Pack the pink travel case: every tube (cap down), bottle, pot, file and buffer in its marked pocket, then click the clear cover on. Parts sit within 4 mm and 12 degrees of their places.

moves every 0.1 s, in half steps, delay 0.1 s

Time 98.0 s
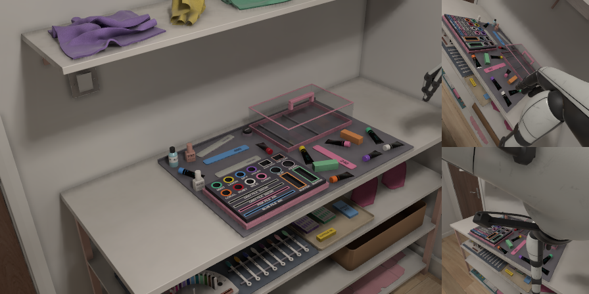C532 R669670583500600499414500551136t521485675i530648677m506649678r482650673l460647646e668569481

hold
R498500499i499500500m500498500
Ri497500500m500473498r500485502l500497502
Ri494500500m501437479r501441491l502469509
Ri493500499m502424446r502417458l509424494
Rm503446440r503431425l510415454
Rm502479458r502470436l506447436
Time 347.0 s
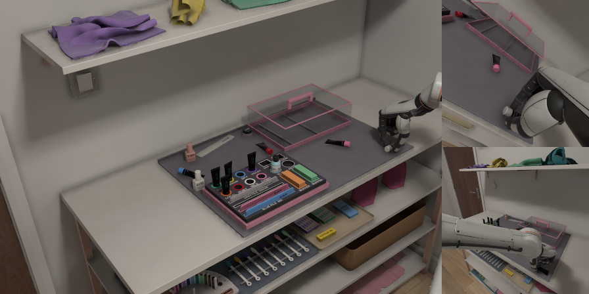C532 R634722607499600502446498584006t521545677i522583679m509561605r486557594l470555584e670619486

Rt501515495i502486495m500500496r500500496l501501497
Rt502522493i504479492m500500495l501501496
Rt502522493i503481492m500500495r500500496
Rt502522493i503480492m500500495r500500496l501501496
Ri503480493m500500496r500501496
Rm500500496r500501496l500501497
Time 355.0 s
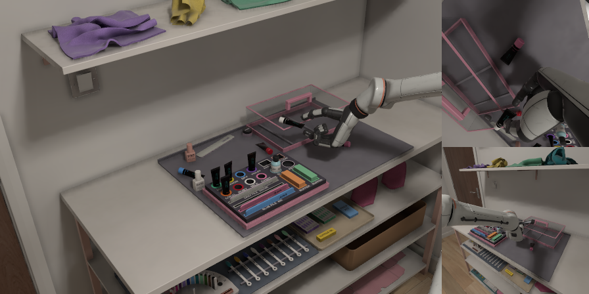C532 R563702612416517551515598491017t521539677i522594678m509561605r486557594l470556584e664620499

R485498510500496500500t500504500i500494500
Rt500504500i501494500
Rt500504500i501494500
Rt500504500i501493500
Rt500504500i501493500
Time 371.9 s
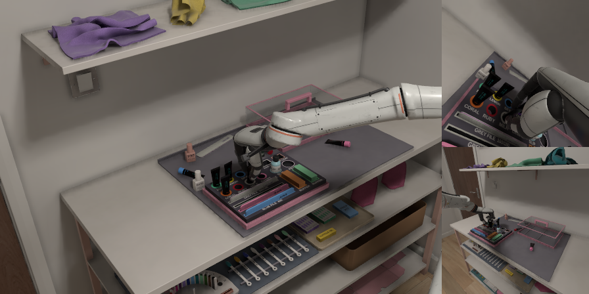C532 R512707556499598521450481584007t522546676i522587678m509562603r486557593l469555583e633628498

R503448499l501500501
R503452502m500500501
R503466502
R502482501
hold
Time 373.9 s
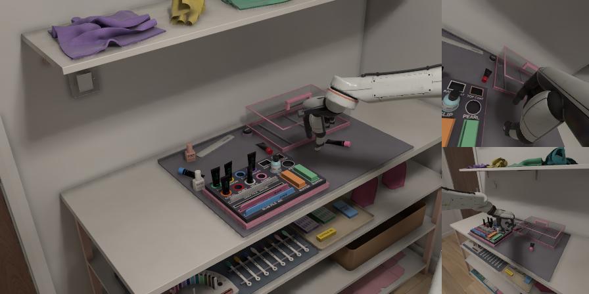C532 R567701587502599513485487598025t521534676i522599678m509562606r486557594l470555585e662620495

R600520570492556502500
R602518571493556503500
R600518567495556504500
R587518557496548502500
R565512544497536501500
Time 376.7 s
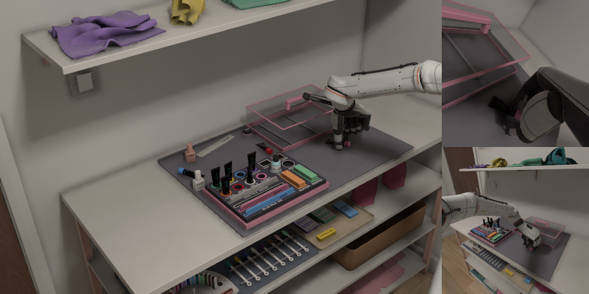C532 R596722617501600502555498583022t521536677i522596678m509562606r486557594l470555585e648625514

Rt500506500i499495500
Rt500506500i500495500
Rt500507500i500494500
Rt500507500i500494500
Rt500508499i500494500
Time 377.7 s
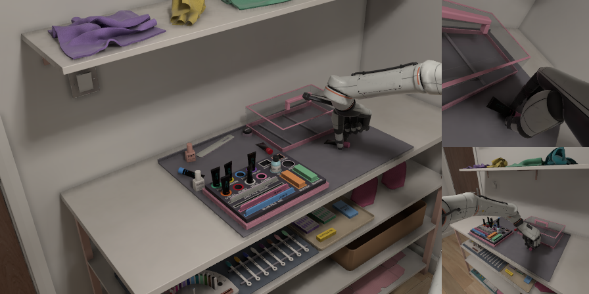C532 R596721617501600502555498583006t521545677i523583679m509562606r486557594l470555585e648625514

Rt502522493i503481493m500500495r500500496l501501496
Rt502523493i503480493m500500495r500500496l501501496
Rm500500495r500500496
Rm500500496r500500496l500501497
Rm500500496r500501496l500501497
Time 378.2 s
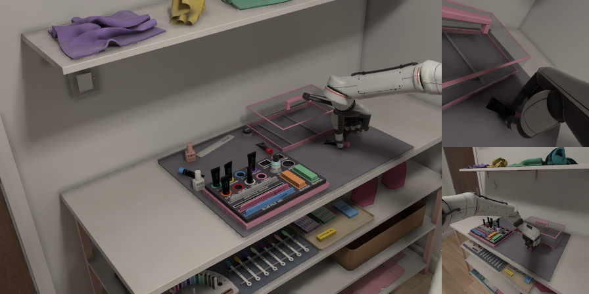C532 R596722617501600502555498583005t521546677i523582678m509562597r486557587l470557578e648625514

R503502499t503523493m500500496r500501496l500501497
R503488499m500500496r499501496l500501497
R501470498501496498500m500500496r499501496l500501497
R498452496502476501500
R494444494500454500500m500501497r500502498
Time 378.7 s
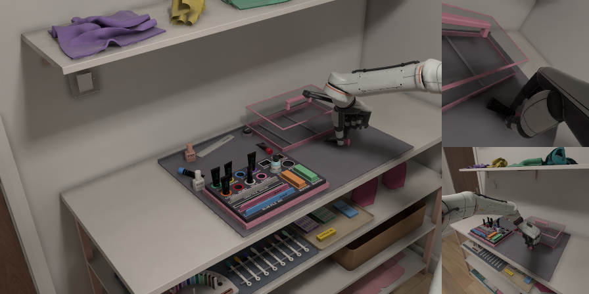C532 R596718617501600502552497585005t521546677i523582678m509562591r486558581l469559573e649625513

R494446491500438500500
R491452492502432501500
R492456493502432501500
R491458492501436503500
R487464494501442503500
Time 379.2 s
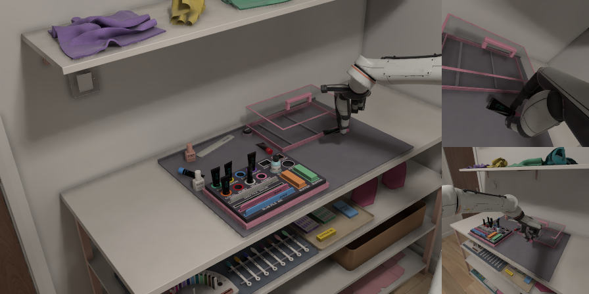C532 R593705615501600502496498600005t521546677i523582678m509563589r486560580l469559573e660621502

R484468500501446503500
R480472502501448503500
R473476502501448503500
R467478504501446503500
R461482507500446504500
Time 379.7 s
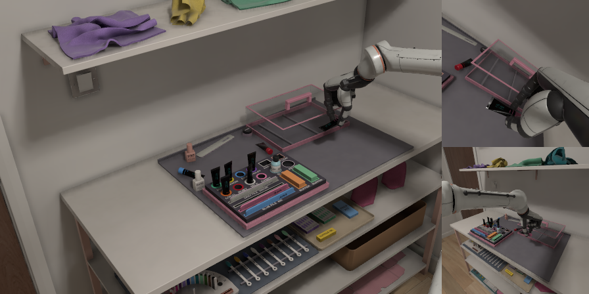C532 R587698615500600503447498585005t521546677i523582678m509563589r486560580l469559573e663620501

R453484512500444504500
R445488514498440503500
R435490515498436503500
R427490517498434503500
R427492517498434503500
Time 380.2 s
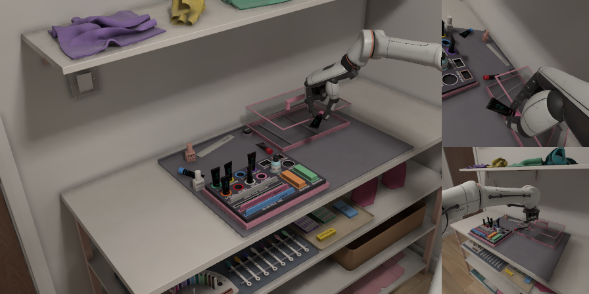C532 R572694618499600502410498543005t521546677i523582678m509563589r486560580l469559573e656624515

R430494516498436503500
R438500514498442503500
R443508513498448503500
R458518507498462503500
R479526504499480502500t504523493m500501500r499502499
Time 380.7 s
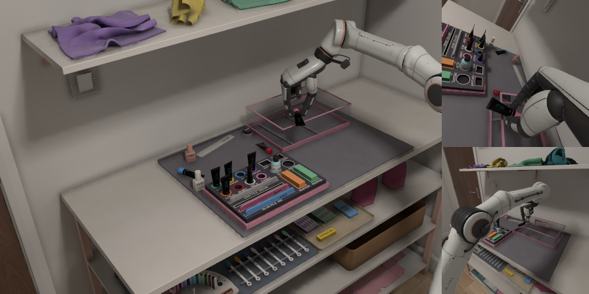C532 R554695622498600500400498490005t521546677i523582678m509563589r486560580l469559573e641640540

R494522499
R499510497
hold
hold
hold
Rt502512497i501490497
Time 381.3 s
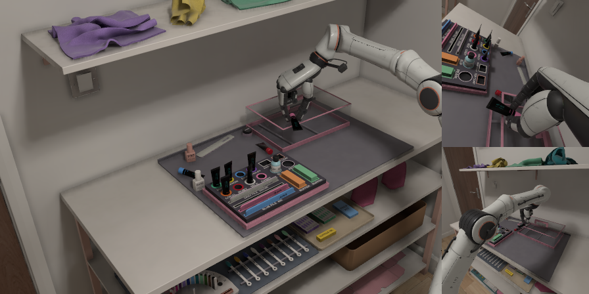C532 R553698622497600500401497485006t521546677i523582678m509564589r485561579l469559573e638644544

Rt499500500i500499500l500500501
Rt500499500i500501500l500500501
Rt500498500i500501500l501500500
Rt501498500i500502500l501500500
Ri500503500
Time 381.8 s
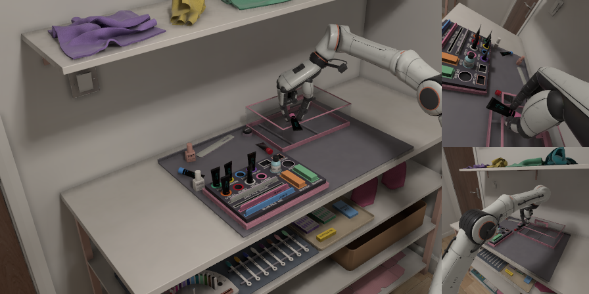C532 R553699622497600500401497485009t521544677i522584679m509564589r485561579l468559573e638644544

Rt500494499i499510499m500497504r501497504l501498503
Rt500494499i499510499m500499505r500498504l500499505
Rt500496500m500499510r500497509l502496506
Rr500499506l501498507
Rt500501500m500500504l501499506
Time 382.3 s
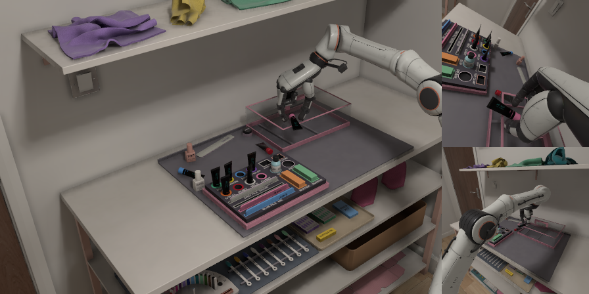C532 R553698622497600500401497485020t521537677i522595678m509562595r486559585l469557578e638644544

Rm500500503r500500503
R502484497500498500500m500500503r500500503l501500502
R504460493501496498500r500500503
R513454466502486492500m499500503r500500503l500500501
R527470425505466484500m499500503r500499502
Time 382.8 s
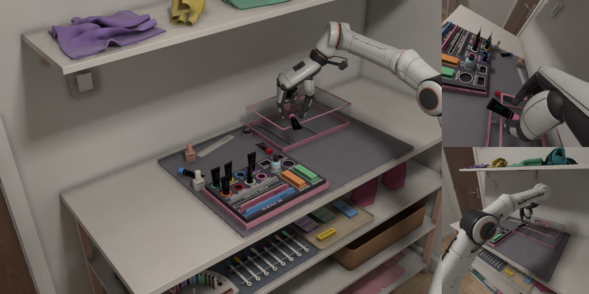C532 R553695622498600500401498484019t521538677i522595678m509562602r486558591l470555584e638644544

R535488400507450476500m500500503
R538498394511444470500
R531502406515444467500l501500500
R517506429519448465500
R506512452524450463500
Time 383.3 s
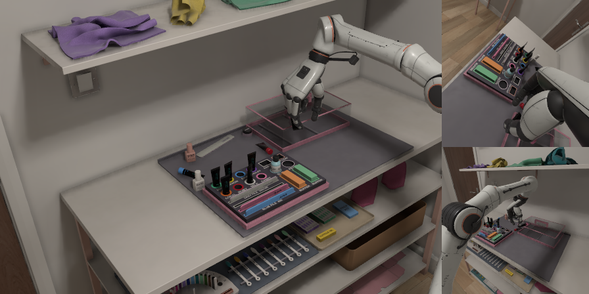C532 R562691600516598514419521446019t521538677i522596678m509562605r486557593l469555585e638636532

R497518470530452462500
R493518484535456465500
R490520494539456470500
R488520500542454474500
R488522500546456479500
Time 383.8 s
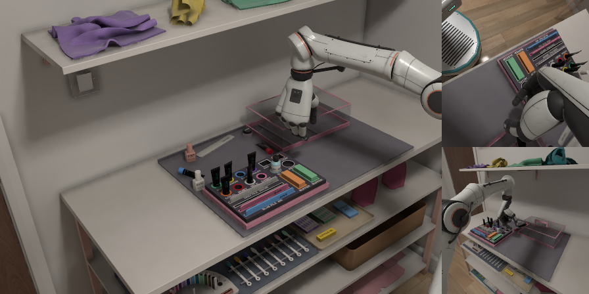C532 R562695595529579553460561432019t521538677i522596678m509562605r486557593l470555585e632634522

R492522502548456482500
R493522503549456488500
R495522504549456492500
R497524505549454497500
R497522505542458500500
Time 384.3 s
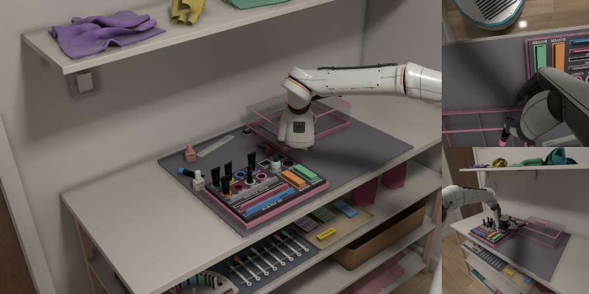C532 R559699599510542590495591458019t521538677i522596678m509562605r486557593l470555585e638627508

R498518503532466501500
R500510500520478502500
R501504498508490502500
hold
hold
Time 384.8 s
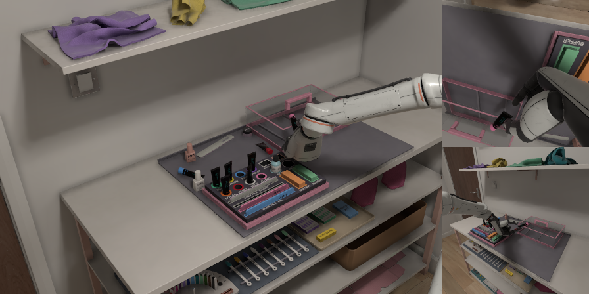C532 R556702601486516598502599484019t521538677i522596678m509562605r486557593l470555585e647623502

hold
hold
R500500519t500503500i500498500
R498500538500502500500t500505500i500496500
R498500546500504500500i500496500
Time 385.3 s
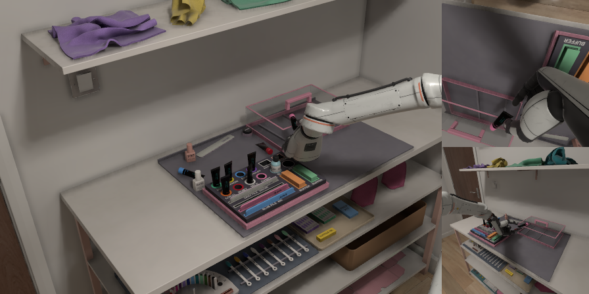C532 R556702602486517598502599483018t521539677i522595678m509562605r486557593l470555585e646623502

R498498538t500504500i500495500
R499498521t500504500i500495500
R503498507500500500500t500504500i500495500
Rt500504500i500495500
Rt499504500i500495500
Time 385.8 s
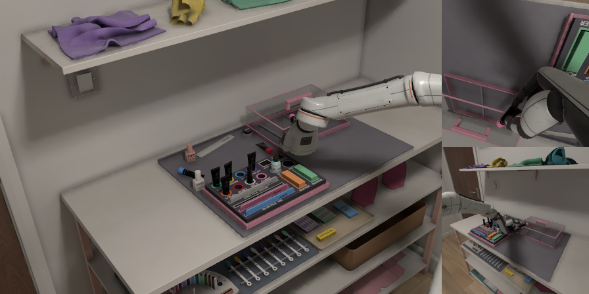C532 R555702610488517598502599483007t522546677i522588678m509562605r486557593l470555585e643625506

Rt499504500i500495500
Rt500504500i501495500
Rt500504500i500495500
Rt500505500i500495500
Rt500505500i501494500
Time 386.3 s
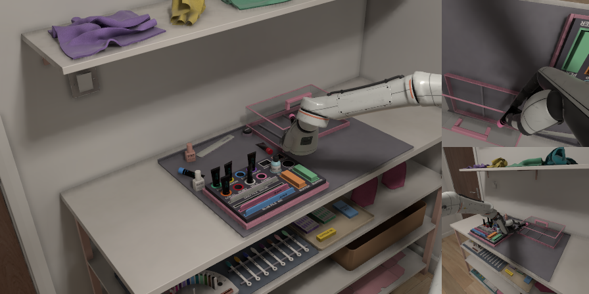C532 R556702610488517598502599483000t521552677i523580678m509562605r486557593l470555585e643625506

Rt501502499i501496499
Rt501508497i502491496m500500497r500500498l500500498
Rt501514495i502487494m500499495r500500496l501500496
R500496500t501515495i502486495r500500496
R501482498m500500495r500500496l501501496
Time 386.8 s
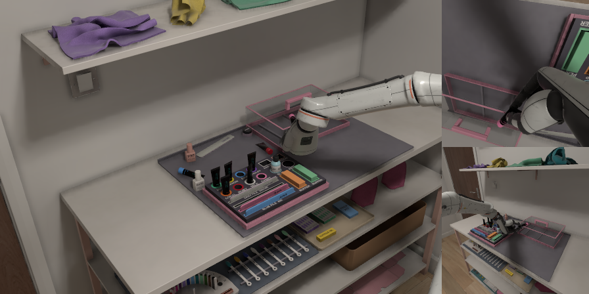C532 R556702610488517598502599483000t521554676i523577678m509562603r486557591l470555583e643625506

R503464495497502501500m500500495r500500496l501501496
R516442474488512500500r500501496
R529432448478524498500t502515495m500500496r500501496l500501497
R541430424468534499500m500500496r500501496l500501497
R548436410461540502500
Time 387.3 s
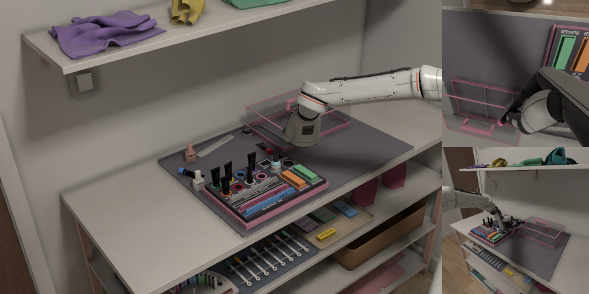C532 R559692604496525597501597475000t521554676i523577678m509561596r486557585l470557577e646624503

R551440404459544506500m500501496r499501497l500501497
R550440406458548507500
R537448412457554509500m500501497r499502498l500501498
R520456416457560509500m500502498l500501499
R501470426459562510500
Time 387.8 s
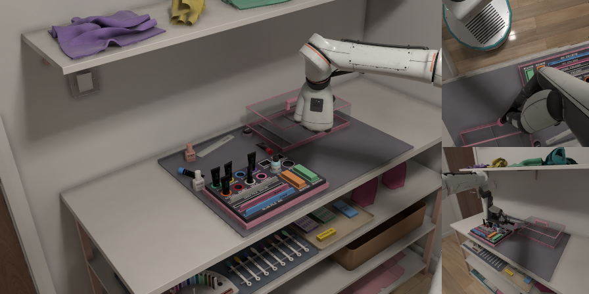C532 R573677578527560575478580444000t521554676i523577678m509563590r486559581l469559573e648623502

R487480436462564512500r500502499
R476488443464566513500
R467494450467566515500
R466498452470566519500
R467500454472568523500
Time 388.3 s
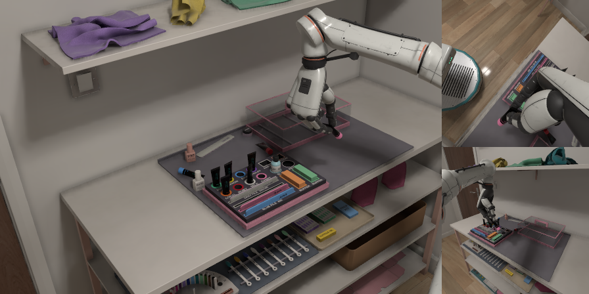C532 R569673558548584527436554446000t521554676i523577678m509564589r486561580l469559572e641626509

R465500460476568528500
R463504468481568531500
R459512482488570532500
R455520496492572533500
R450526514498574531500
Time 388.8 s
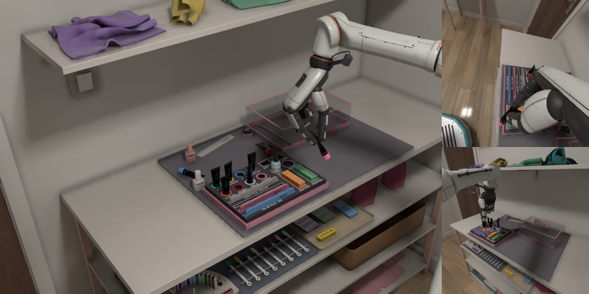C532 R557676546529594483405528490000t521554676i523577678m509564589r486561580l469559572e651622505

R447532529504572528500
R448534536507566523500
R450536540509562520500
R455534540511556516500
R458530535512550514500
